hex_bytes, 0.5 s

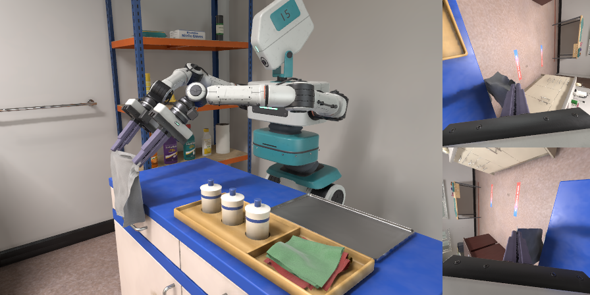R -351 255 1033, -52 69 -51, 56 72 41, 2. L -240 255 884, -65 69 -31, -56 -71 -41, 2. Base. Camera 404, 0 24 97, 100 1 0

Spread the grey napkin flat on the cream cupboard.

82DA0194D7D980E80DF7E82A5F594E800800800FFF800800800
